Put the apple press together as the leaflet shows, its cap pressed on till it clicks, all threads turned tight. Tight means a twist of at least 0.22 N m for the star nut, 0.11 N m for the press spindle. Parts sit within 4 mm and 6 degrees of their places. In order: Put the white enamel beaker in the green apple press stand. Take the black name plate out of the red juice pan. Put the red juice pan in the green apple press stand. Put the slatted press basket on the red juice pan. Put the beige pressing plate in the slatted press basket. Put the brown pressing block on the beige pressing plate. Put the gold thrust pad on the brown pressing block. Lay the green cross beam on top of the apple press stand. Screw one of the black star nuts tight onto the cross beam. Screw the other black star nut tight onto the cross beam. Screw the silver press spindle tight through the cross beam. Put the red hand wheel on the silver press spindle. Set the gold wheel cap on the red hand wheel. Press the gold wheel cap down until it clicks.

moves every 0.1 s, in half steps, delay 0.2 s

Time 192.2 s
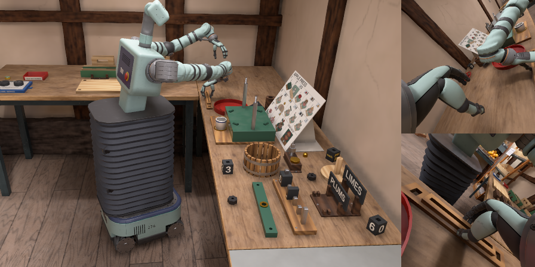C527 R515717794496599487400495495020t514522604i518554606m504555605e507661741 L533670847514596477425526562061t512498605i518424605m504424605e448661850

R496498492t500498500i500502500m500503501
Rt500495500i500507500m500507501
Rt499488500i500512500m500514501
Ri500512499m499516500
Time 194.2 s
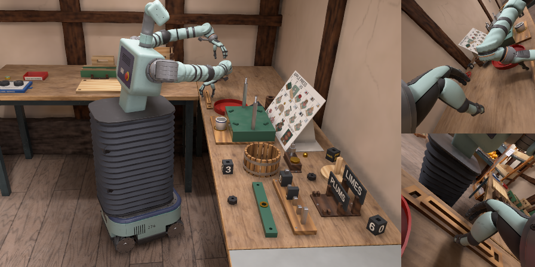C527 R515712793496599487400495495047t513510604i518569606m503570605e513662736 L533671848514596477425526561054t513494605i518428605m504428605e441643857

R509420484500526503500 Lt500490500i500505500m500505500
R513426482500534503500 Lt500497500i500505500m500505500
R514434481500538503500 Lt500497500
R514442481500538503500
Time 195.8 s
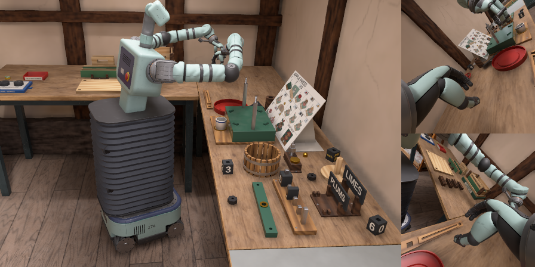C527 R528662777487599504447490584047t513510604i518569606m503570605e538643688 L535672843515596475426528561027t513481604i518441605m504441605e441647857

R528466426509536502500 L523528425489500492500
R530468423507536500500 L523530425490500493500
R530468423508536499500 L523530425490500493500
R528468421508536499500 L522530424488500493500
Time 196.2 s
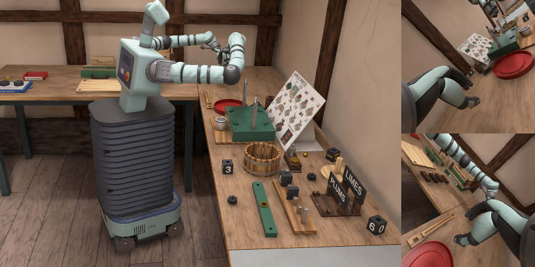C527 R534655761489598514473484595047t513510604i518569606m503570605e536639666 L540679827520593468428536559027t513481604i518441605m504441605e443654855

R527466420508536499500 L522530424489500492500e526534479
R528466421508536499500 L523530425489500492500
R527468423507536498500 L523530425489500492500
R527468423508536496500 L522532427489500492500
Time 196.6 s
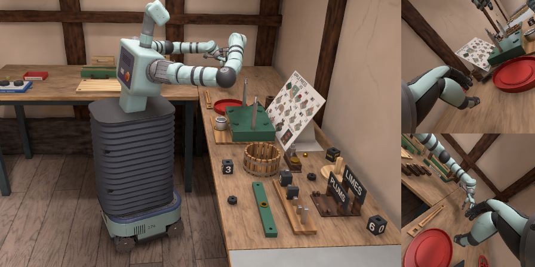C527 R542648744496597523500477597047t513510604i518569606m503570605e528634645 L546686810525588460430545556027t513481604i518441605m504441605e448661850

R527466423506536495500 L522530427489500492500
R526466425506536495500 L522530427490500493500
R526468425506536495500 L522530427490500493500e528536459
R526468427506536495500 L521530428489498492500e526536455
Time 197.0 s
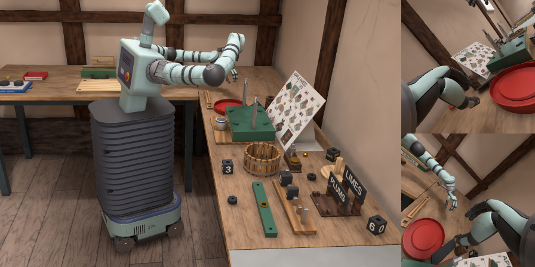C527 R548642729505596528523472593047t513510604i518569606m503570605e516628632 L551693796529584454432552552027t513481604i518441605m504441605e452669845

R520472440504530495500 L519524442490498493500e522534457
R513480455502522497500 L512516457494500495500
R508488476502512497500 L505510476
R500494493500504497500
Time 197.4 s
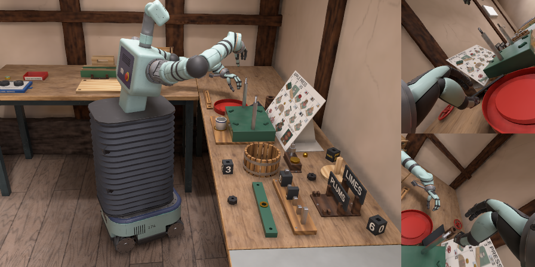C527 R554636714516594530545466582047t513510604i518569606m503570605e496613622 L557700780533578448435559548027t513481604i518441605m504441605e458677834

R497496500
hold
hold
hold
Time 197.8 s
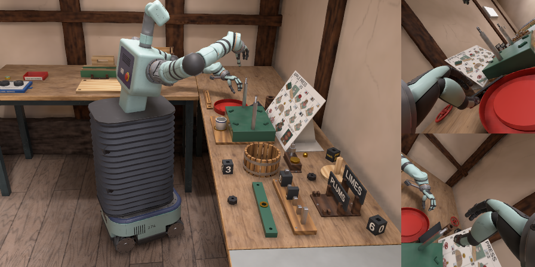C527 R555635713518594529547466582047t513510604i518569606m503570605e495613622 L557700779534578448435560547027t513481604i518441605m504441605e458678834

L498496503
R496498502 L496496505
hold
hold
hold
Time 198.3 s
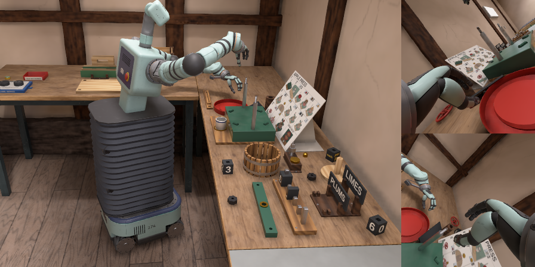C527 R555635713518594529547466582047t513510604i518569606m503570605e495613622 L557700780534578448435560547027t513481604i518441605m504441605e458678834

B504500498
B515498492
B528496483
L508504503 B537494478
B537494479
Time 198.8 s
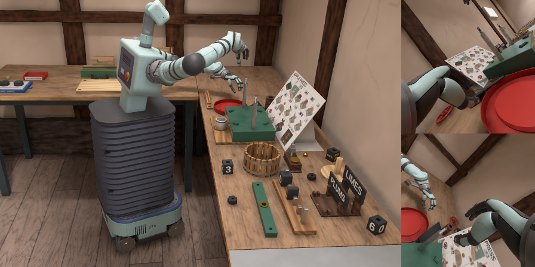C527 R557634712519594529548465581047t513510604i518569606m503570605e499613622 L561699778533578447437560549027t513481604i518441605m504441605e467678834

B528496484
hold
hold
R472486497
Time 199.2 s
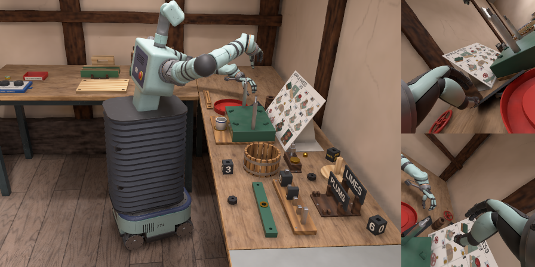C527 R573637709518594528553467578047t513510604i518569606m503570605e505613622 L579702775529578445438559552027t513481604i518441605m504441605e483678836

R491496498500500500500
hold
R515506504
hold
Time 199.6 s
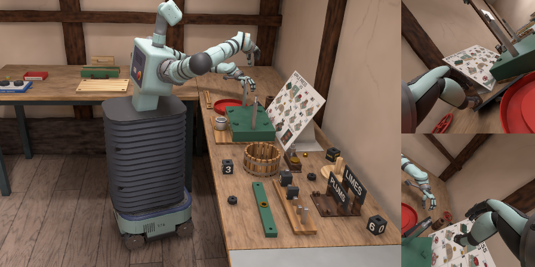C527 R568634708520594528552465578047t513510604i518569606m503570605e504612621 L576699774530578445439560552027t513481604i518441605m504441605e483678836

hold
hold
hold
L500512490
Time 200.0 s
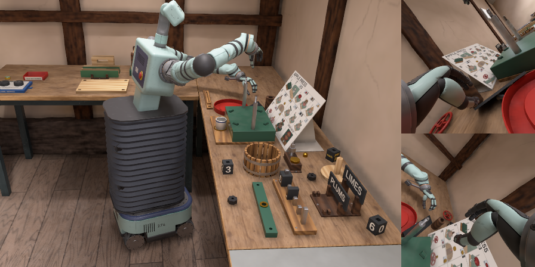C527 R570635709519594528553466578047t513510604i518569606m503570605e504612622 L578700775530578445439560552027t513481604i518441605m504441605e483678836

L503526480500498500500
L502530477501496498500
L501528476501496498500
L499528477
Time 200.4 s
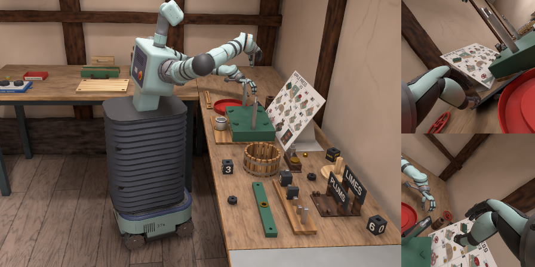C527 R570636709519594528553466578047t513510604i518569606m503570605e504613622 L578704772530578445439560552027t513481604i518441605m504441605e483680834

L502524481501498498500
L504516485
L504508491
L503506492
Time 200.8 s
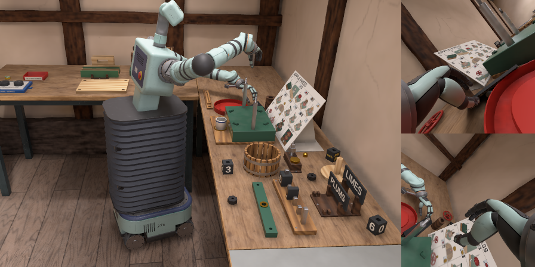C527 R570635709519594528553466578047t513510604i518569606m503570605e504613622 L579711767532578447438560551027t513481604i518441605m504441605e484684828

L504504495
L504504495
L505504494
L505504494
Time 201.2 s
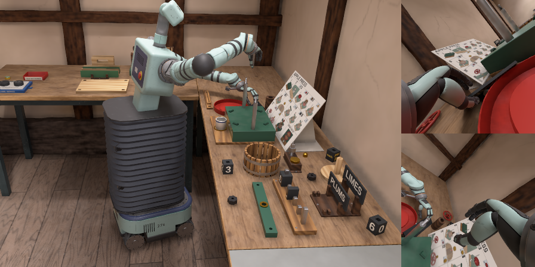C527 R570635709519594528553466578047t513510604i518569606m503570605e504613622 L580713765532578447438560551027t513481604i518441605m504441605e485685826

L505504494
L506504495
L505502494
L501500496
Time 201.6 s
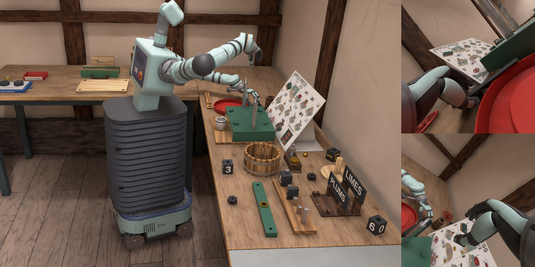C527 R570635709519594528553466578047t513510604i518569606m503570605e504613622 L582715764532578447438560551027t513481604i518441605m504441605e487686822

L497498500
hold
hold
L497496500t500497500i500502500m500502500
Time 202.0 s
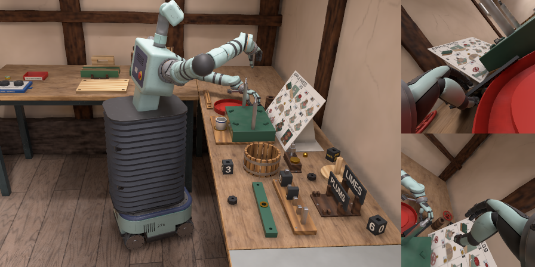C527 R570635709519594528553466578047t513510604i518569606m503570605e504613622 L583716763532578447438560551027t513481604i518441605m504441605e487686821

Lt500495500i500505500m500504500
Lt500495500m500504500
Lt500495500i500505500m500504500
Lt500496500i500505500m500504500
Lt500496500i500505500m500504500
Lt500496500i500505500m500504500
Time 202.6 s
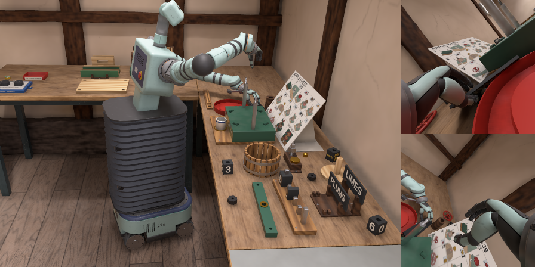C527 R570635709519594528553466578047t513510604i518569606m503570605e504613622 L583716763532578447438560551016t513475605i518447605m504445605e487686821

Lt500496500i500505500m500504500
Lt500496500i500505500m500505500
Lt500495500i500506500m499505500
Lt499500500i500501500m499503500
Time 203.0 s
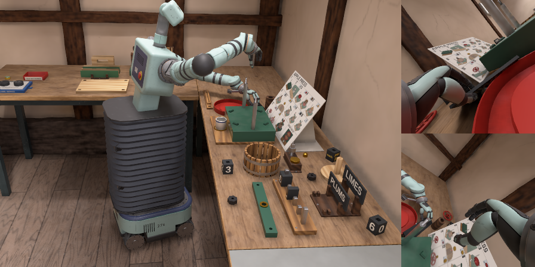C527 R570635709519594528553466578047t513510604i518569606m503570605e504613622 L583716763532578447438560551008t513471605i518452605m504450605e487686821

Lt501491497i499506497m500502499
Lt502483493i499511495m501504497
Lt503477490i499515493m501506496
Lt502479491
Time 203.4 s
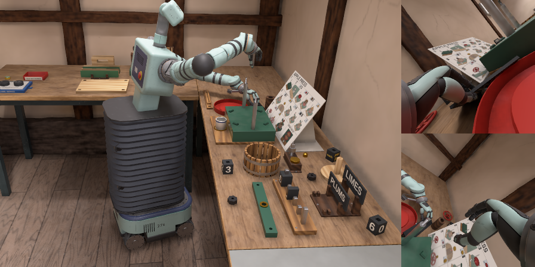C527 R570635709519594528553466578047t513510604i518569606m503570605e504613622 L583716763532578447438560551004t513470605i518454606m503452606e487686821

hold
hold
L500478497502500501500
L504456495505500504500
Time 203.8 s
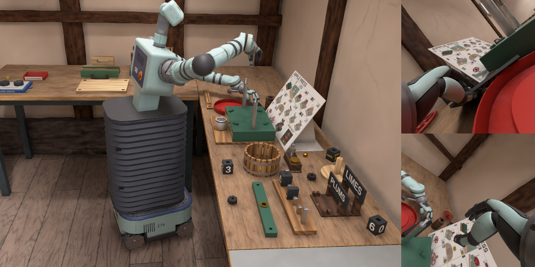C527 R570635709519594528553466578047t513510604i518569606m503570605e504613622 L583716763532578447438560551002t514468604i522455605m504453604e487686821

L502444497508500509500
L498440499510502513500e527428527
L491442508512502514500
L483446520514502515500t504481492m500508497
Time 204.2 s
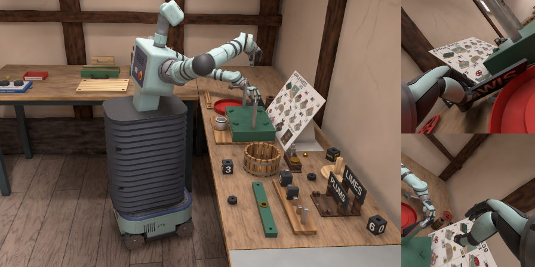C527 R570635709519594528553466578047t513510604i518569606m503570605e504613622 L584707762528582450435555553001t513467604i522456605m504452605e491675826

L476458529515504516500
L470468537514504515500
L467472541511502516500
L466472542511502516500t504481491i495513493m500508496
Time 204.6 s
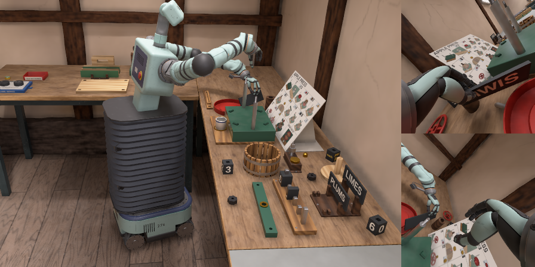C527 R570635709519594528552466578047t513510604i518569606m503570605e504613622 L580698767518590459431541560001t513468604i522456605m504452605e492661834

L468474543512504514500
L473480547512504514500
L480488550509502512500e490476517
L486494552507502508500
